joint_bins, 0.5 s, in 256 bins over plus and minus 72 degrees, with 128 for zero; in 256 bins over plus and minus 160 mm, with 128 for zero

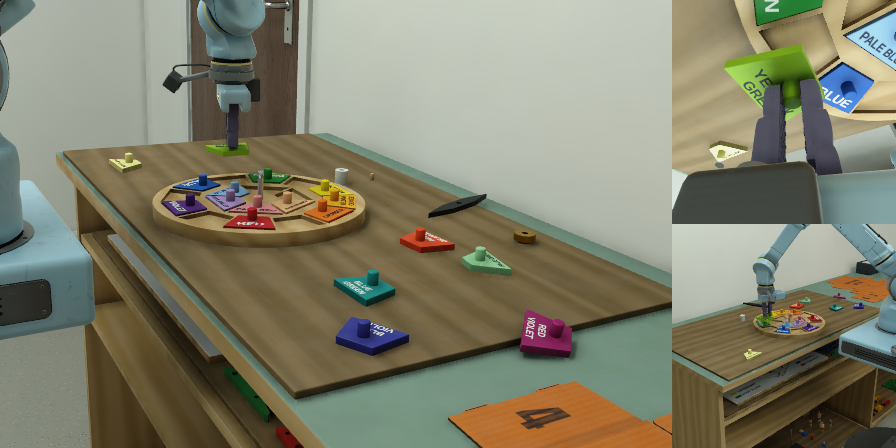R joints -37 41 -6 104 -4 41 34, 496 274 855, 1 0 -100, -32 -95 0, 11. Torso joints 495. Base. Camera 3 -894 1126, 48 82 -31, 87 -50 4

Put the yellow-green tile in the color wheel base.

131 134 111 117 143 138 162 0 128 128 128 128
